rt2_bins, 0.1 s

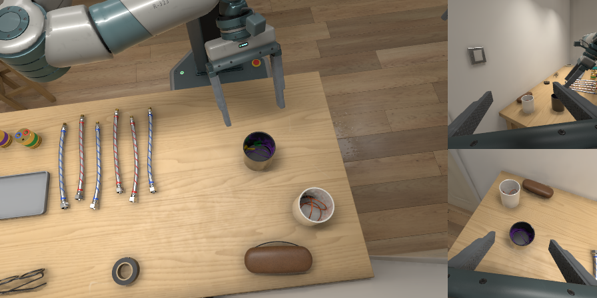R 566 63 185, 56 12 -82, 22 -98 0, 114. L 536 481 316, 63 -77 -7, -77 -64 2, 128. Camera 853 -1 751, -34 -2 -94, 11 99 -6

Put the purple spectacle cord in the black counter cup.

0 123 127 131 128 128 128 0 128 128 128 128 128 128 0
